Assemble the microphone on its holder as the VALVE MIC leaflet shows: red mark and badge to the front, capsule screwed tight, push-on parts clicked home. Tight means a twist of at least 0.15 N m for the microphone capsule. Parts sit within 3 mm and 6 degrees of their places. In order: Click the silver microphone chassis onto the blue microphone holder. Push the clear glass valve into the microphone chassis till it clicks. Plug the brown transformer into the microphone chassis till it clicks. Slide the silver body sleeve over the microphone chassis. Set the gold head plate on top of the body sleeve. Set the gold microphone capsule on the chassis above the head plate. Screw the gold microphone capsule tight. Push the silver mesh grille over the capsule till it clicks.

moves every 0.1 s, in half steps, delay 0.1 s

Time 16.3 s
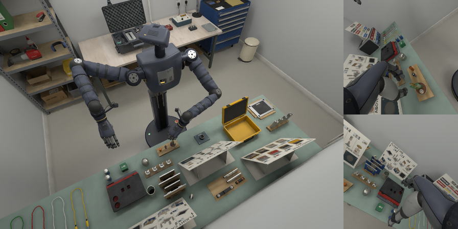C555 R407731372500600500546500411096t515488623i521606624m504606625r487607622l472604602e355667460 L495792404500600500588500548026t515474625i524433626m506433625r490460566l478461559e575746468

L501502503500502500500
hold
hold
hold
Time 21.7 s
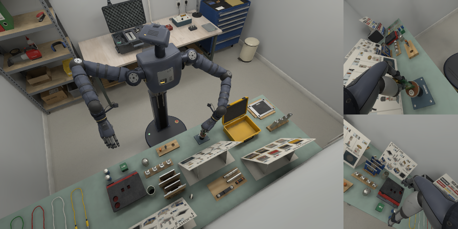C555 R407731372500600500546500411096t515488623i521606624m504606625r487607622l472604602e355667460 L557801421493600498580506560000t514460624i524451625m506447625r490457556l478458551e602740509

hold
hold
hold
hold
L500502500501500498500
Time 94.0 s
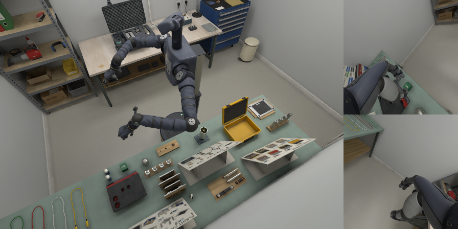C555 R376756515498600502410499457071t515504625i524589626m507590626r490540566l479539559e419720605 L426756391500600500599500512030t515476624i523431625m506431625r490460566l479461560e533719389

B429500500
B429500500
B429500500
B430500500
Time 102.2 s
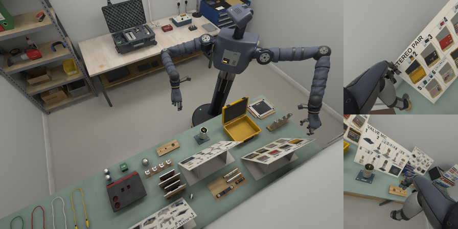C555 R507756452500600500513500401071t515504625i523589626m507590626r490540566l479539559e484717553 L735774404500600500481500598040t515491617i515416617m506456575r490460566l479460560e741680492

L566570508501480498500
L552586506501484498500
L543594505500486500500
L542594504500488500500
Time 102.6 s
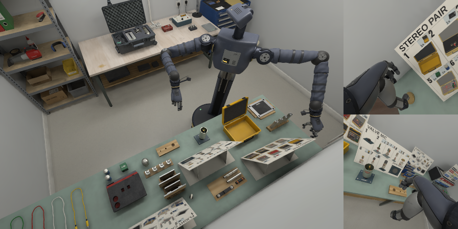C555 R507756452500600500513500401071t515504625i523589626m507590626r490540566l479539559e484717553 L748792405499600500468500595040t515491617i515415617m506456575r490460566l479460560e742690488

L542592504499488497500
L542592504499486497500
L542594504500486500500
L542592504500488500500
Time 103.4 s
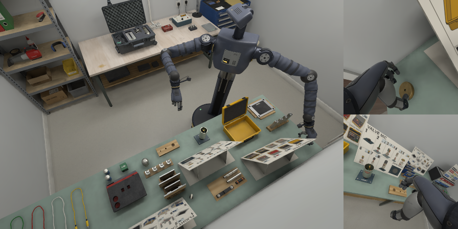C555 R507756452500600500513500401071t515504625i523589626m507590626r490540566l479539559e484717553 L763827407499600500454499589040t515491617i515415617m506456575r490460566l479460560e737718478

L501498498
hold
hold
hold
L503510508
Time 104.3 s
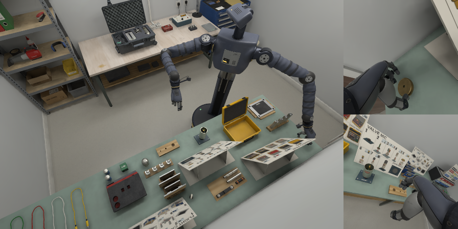C555 R507756452500600500513500401071t515504625i523589626m507590626r490540566l479539559e484717553 L764832410500600500453500588040t515491617i515415617m506456575r490460566l479460560e736724480

L501526503
L501512498
hold
hold
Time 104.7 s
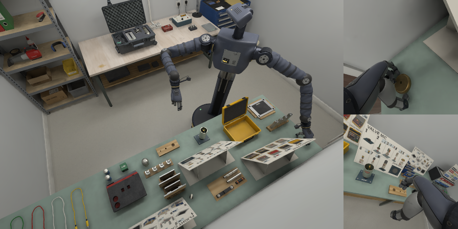C555 R507756452500600500513500401071t515504625i523589626m507590626r490540566l479539559e484717553 L764836411500600500453500588040t515491616i515415617m506456575r490460566l479460560e735727480

hold
hold
hold
L499514497t499498497i500504494
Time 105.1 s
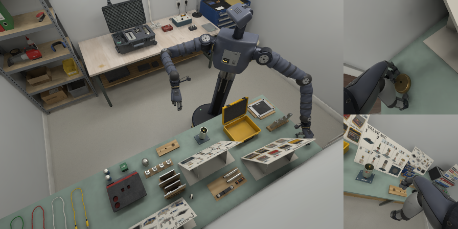C555 R507756452500600500513500401071t515504625i523589626m507590626r490540566l479539559e484717553 L764836411500600500453500588040t516491616i515415617m506456575r490460566l479460560e735726480

L499520497t500495493i500505493
L502524496t500495493i500504493
L502524494t501495494i500498502
L502518494t500500502i500502501m500500499
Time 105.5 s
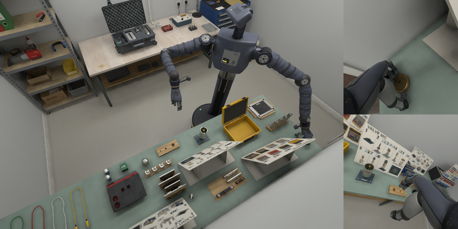C555 R507756452500600500513500401071t515504625i523589626m507590626r490540566l479539559e484717553 L765838411500600500453500588033t515486608i515420609m506456575r490460566l479460560e734729480

L499518497t500498503i500504501m500500498r500500498l500500498
Lt499494503i500506500m500500497r500500497
Li501507499m500500497l501500497
Lt500493500i501508497m500500497r500500497
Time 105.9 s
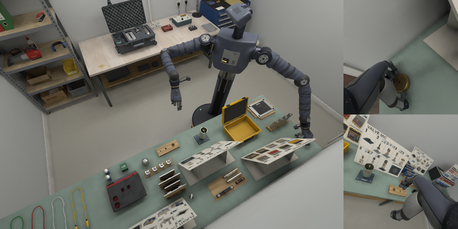C555 R507756452500600499513499401071t515504625i523589626m507590626r490540566l479539559e484717553 L765837411500600499453501588033t515486609i515421611m506456572r490460564l479460558e734729479

Lm500500497r500500497l501499498
L498518499m500500497r500500497l500500498
L498510499
L498500499i501507499m500500497r500500497l500500498
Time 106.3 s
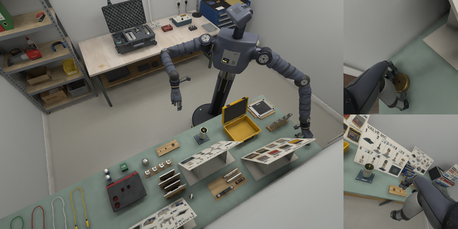C555 R507756452500600500513500401071t515504625i523589626m507590626r490540566l479539559e484718553 L764838411500600500453500588032t515486609i515421609m506456568r490460560l479460555e734729479

L499484497
L499468497m500500497r500499497l500499498
L487448499
L473438502500502500500t501492499m500500497l500499498
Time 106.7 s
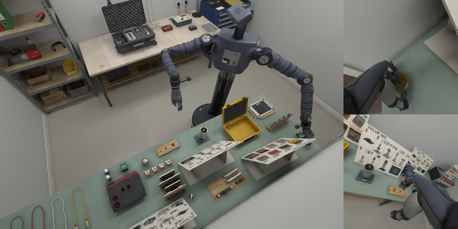C555 R507756452500600500513500401071t515504625i523589626m507590626r490540566l479539559e484717553 L763832411500600500453500588033t515486610i516421609m506456565r491459557l479459553e737722481

L462432502m500499498r499499499
L454432503500502500500
L450434501500504500500
L452434502r500498499
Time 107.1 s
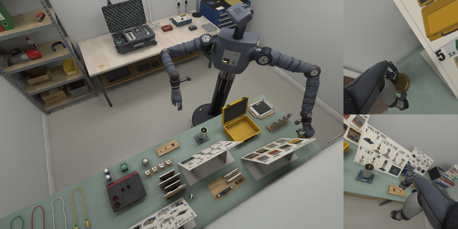C555 R507756452500600500513500401071t515504625i523589626m507590626r490540566l479539559e484717553 L754817411501600499455501589033t515486610i516421609m506455563r490459557l478459552e740705482

L452432502502502501500e503438508
L451432504502504501500
L451432504
L451434504
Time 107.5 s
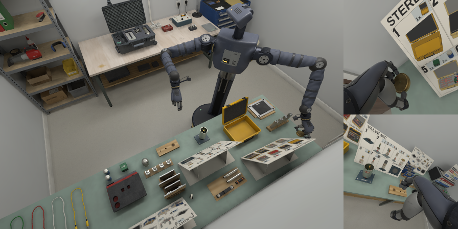C555 R507756452500600500513500401071t515504625i523589626m507590626r490540566l479539559e484717553 L743802411501600500457501590033t515486610i516421609m506455563r490457556l478459551e740691484

L445442501500504500500
L436452502
L428466503501504503500
L421482502501506503500
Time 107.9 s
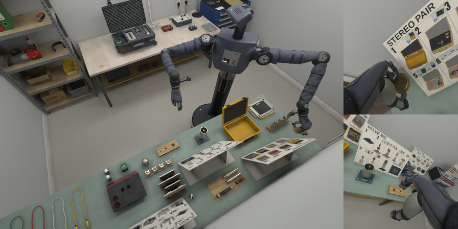C555 R507756452500600500513500401071t515504625i523589626m507590626r490540566l479539559e484717553 L729791412500600500459501591033t515486610i516421609m506455563r490457556l478459551e740684485

L419494503
L419500503500504500500
L417502503500506500500
L417502503
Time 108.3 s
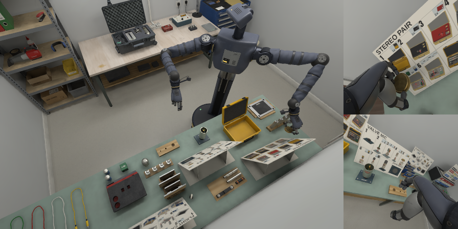C555 R507756452500600500513500401071t515504625i523589626m507590626r490540566l479539559e484717553 L711790412500600500463500593033t515486610i516421609m506455563r490457556l478459551e740690484

L417502503500504500500
L417502503500506500500
L417500503
L417500503499504502500
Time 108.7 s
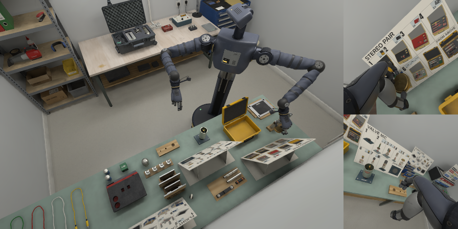C555 R507756452500600500513500401071t515504625i523589626m507590626r490540566l479539559e484717553 L693791413501600500465500594033t515486610i516421609m506455563r490457556l478459551e740703480

L417502503500506500500
L419502503500506500500
L417500503
L423500503500504500500
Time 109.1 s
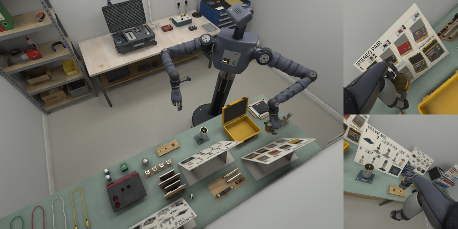C555 R507756452500600500513500401071t515504625i523589626m507590626r490540566l479539559e484717553 L674791414500600500469500595033t515486610i516421609m506455563r490457556l478459551e735721476

L452500502
hold
hold
hold
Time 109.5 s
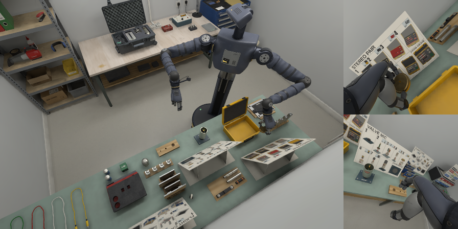C555 R507756452500600500513500401071t515504625i523589626m507590626r490540566l479539559e484717553 L668791414500600500470500595033t515486610i516421609m506455563r490457556l478459551e732727474

hold
hold
L464500503500502500500
L429502503500504500500
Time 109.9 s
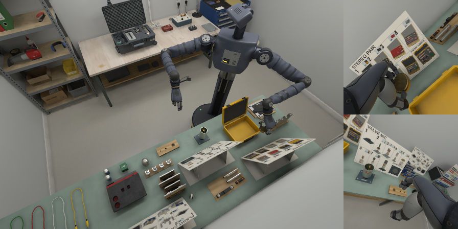C555 R507756452500600500513500401071t515504625i523589626m507590626r490540566l479539559e484717553 L668791414500600500470500595033t515486610i516421609m506455563r490457556l478459551e732727474

L414502504500504500500
R498500499 L415502502500504500500
L415500502500506500500
L416500504
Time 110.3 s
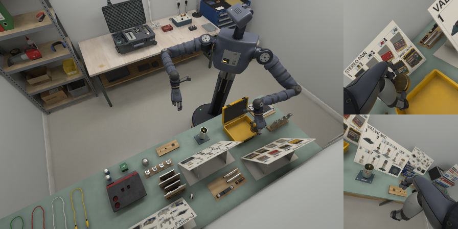C555 R507756452500600500513500401071t515504625i523589626m507590626r490540566l479539559e484717553 L647792414500600500474500597033t515486610i516421609m506455563r490457556l478459551e716743467

L419500503500504500500
L417500503500506500500e429532473
L417500503e429526473
L416502504499504502500
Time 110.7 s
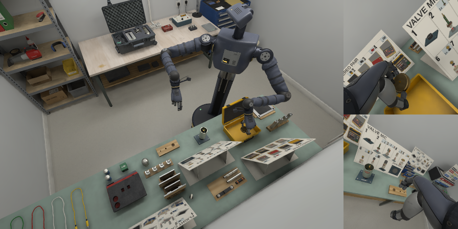C555 R507756452500600500513500401071t515504625i523589626m507590626r490540566l479539559e484717553 L628792415500600500477500597033t515486610i516421609m506455563r490457556l478459551e700751461

L416500504499506502500
L419500503
L419500503498504499500
L419500503498506499500
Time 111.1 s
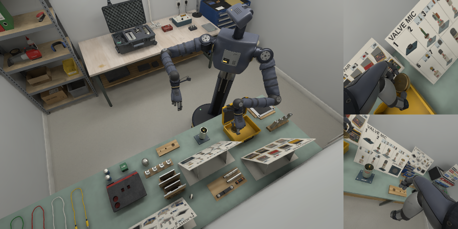C555 R507756452500600500513500401071t515504625i523589626m507590626r490540566l479539559e484717553 L610792416500600500481500598033t515486610i516421609m506455563r490457556l478459551e683756458

L417500503500506500500e425502487
L417502503e425498489
L419500503499504502500
L418500505499506502500
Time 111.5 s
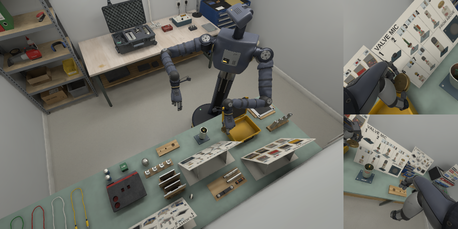C555 R507756452500600500513500401071t515504625i523589626m507590626r490540566l479539559e484717553 L592792416500600500484500599033t515486610i516421609m506455563r490457556l478459551e667756456

L419500503
L419500503500504500500
L419500503500506500500
L419502503
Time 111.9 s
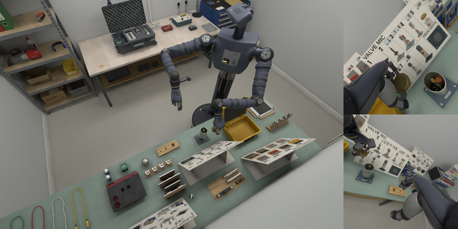C555 R507756452500600500513500401071t515504625i523589626m507590626r490540566l479539559e484717553 L573793417500600500488500599033t515486610i516421609m506455563r490457556l478459551e649755457

L431506504499504502500e439482507
L449510503
L474508500
hold
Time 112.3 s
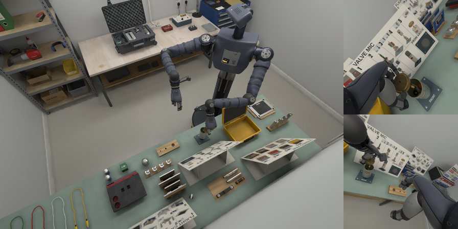C555 R507756452500600500513500401071t515504625i523589626m507590626r490540566l479539559e484717553 L562795417500600500490500599033t515486610i516421609m506455563r490457556l478459551e639752459

hold
L502498501
hold
hold
L490500509502500501500
